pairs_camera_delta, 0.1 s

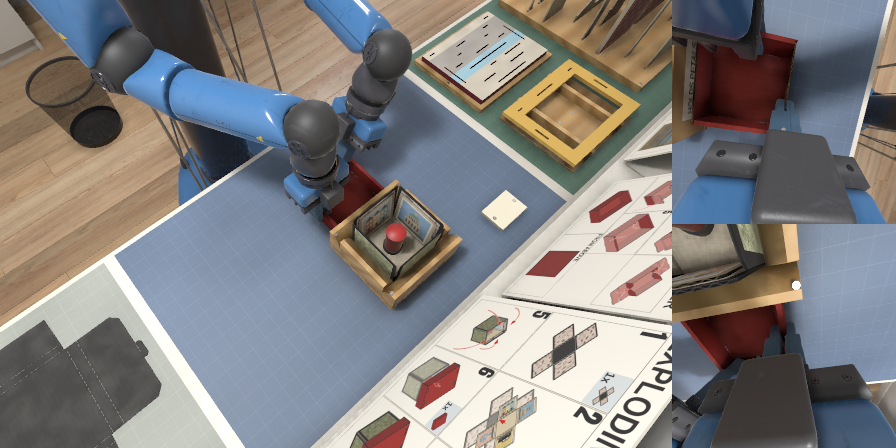R -28 -26 758, 1 44 90, -75 60 -28, 9. L 1 -110 802, -35 67 66, -65 -68 34, 1. Base. Camera 694, -1 -45 -89

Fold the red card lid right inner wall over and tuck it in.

R: position x=+0 y=+2 z=+0 rotation rx=-0.5 ry=-0.6 rz=+0.1 grip=-9 | L: position x=+1 y=+4 z=+2 rotation rx=-0.5 ry=+0.1 rz=-0.2 grip=-1 | base forward=+0 left=+0 turn_left=+0.0
